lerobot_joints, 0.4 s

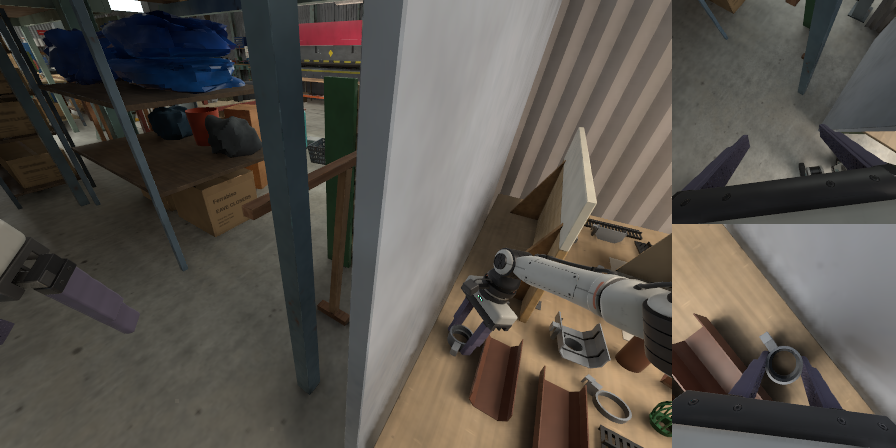R joints 70 38 -101 38 113 -64 -98, 557 -381 15, -1 22 -97, 100 2 0, 57. L joints 145 69 -118 131 -78 86 -122, 388 279 391, 34 0 -94, 0 -100 0, 128. Torso joints 387. Base. Camera 158 -9 657, 83 -9 -54, -11 -99 0
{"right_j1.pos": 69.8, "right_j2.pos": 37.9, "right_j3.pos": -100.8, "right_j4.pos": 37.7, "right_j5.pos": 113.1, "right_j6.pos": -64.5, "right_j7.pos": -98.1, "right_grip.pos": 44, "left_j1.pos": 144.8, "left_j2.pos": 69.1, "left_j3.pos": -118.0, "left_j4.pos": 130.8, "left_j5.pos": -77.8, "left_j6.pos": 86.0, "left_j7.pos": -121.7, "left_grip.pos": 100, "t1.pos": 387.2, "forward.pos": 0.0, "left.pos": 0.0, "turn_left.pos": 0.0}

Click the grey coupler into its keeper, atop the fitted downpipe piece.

{"right_j1.pos": 77.9, "right_j2.pos": 46.8, "right_j3.pos": -101.7, "right_j4.pos": 54.6, "right_j5.pos": 107.9, "right_j6.pos": -67.2, "right_j7.pos": -81.8, "right_grip.pos": 36, "left_j1.pos": 144.8, "left_j2.pos": 69.1, "left_j3.pos": -118.0, "left_j4.pos": 130.8, "left_j5.pos": -77.8, "left_j6.pos": 86.0, "left_j7.pos": -121.7, "left_grip.pos": 100, "t1.pos": 387.3, "forward.pos": 0.0, "left.pos": 0.0, "turn_left.pos": 0.0}
